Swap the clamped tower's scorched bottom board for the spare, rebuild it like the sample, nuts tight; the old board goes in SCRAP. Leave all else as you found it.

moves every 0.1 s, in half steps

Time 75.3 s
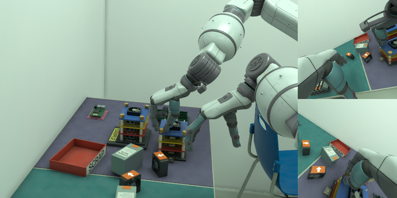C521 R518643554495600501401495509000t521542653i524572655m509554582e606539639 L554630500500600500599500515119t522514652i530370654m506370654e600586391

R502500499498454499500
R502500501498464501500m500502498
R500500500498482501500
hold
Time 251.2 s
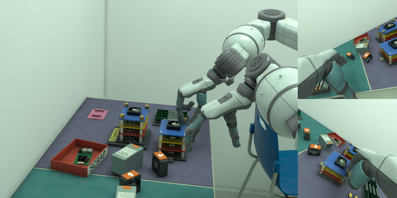C521 R543642576494600500401494511007t523540653i524580655m509554593e636570669 L554630500500600500599500515119t522514652i530370654m506370654e600586390

R511504541
R502504536t499499500i500493498
R472502523i500491498
R458500500
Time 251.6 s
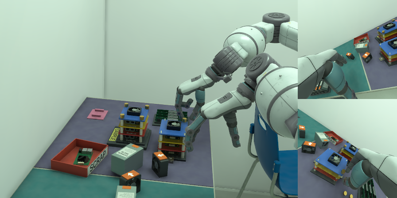C521 R542643583494600500401494511007t521539653i523577654m509554593e641572672 L554630500500600500599500515119t522514652i530370654m506370654e600586391

R472500475i500500501
R484500462
R482498457i500501500
R498498464t506506500
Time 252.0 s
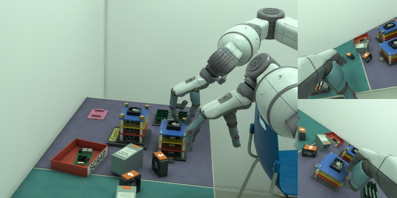C521 R537643577495600501401495511015t518531654i524577655m509554593e633567667 L554630500500600500599500515119t522514652i530370654m506370654e600586391

R537500480t505510499
R551502503t502505499i500501500
R526498526t500501499
R506498537t499499500
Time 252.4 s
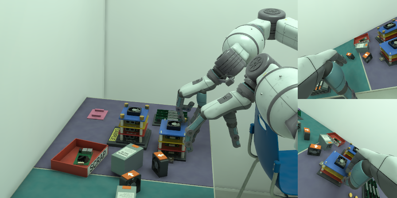C521 R544642576494600500401494511006t522540653i524579655m509554593e636569669 L554630499500600500599500515119t522514652i530370654m506370654e600586390

R511502541
R519504533i499494499
R516502517i500491498
Ri501492499
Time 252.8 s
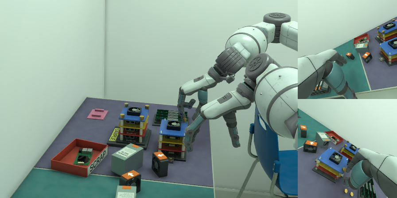C521 R546643582494600500401494511008t522538653i523578655m509554593e644573673 L554630500500600500599500515119t522514652i530370654m506370654e600586391

Ri500496499
Ri500501500
hold
R496500501
